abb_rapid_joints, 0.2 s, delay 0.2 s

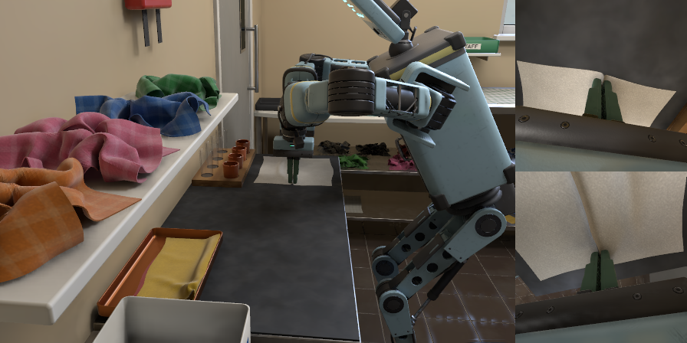R joints 123 11 -98 102 -87 82 1, 426 20 13, 0 0 -100, 100 0 0, 2. L joints -38 129 59 124 95 -72 -22, 422 236 13, 1 0 -100, 100 0 1, 3. Torso joints 389. Base. Camera 326 1507 498, 14 -93 -34, -99 -15 -1
T_ROB_R: MoveAbsJ [123.1,10.9,-97.6,101.9,-86.7,82.4,0.6], vmax, fine, tool0;
T_ROB_R: g_MoveTo 2.3;
T_ROB_L: MoveAbsJ [-38.3,128.6,59.4,124.0,95.2,-72.4,-22.0], vmax, fine, tool0;
T_ROB_L: g_MoveTo 2.8;
Set_torso [389.3];
Set_base [0.0,0.0,0.0];

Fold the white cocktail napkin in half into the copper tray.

T_ROB_R: MoveAbsJ [123.0,10.8,-97.8,101.9,-86.9,82.3,0.6], vmax, fine, tool0;
T_ROB_R: g_MoveTo 0.0;
T_ROB_L: MoveAbsJ [-38.6,128.4,59.1,124.2,94.7,-72.1,-22.0], vmax, fine, tool0;
T_ROB_L: g_MoveTo 0.0;
Set_base [-0.1,0.2,0.0];
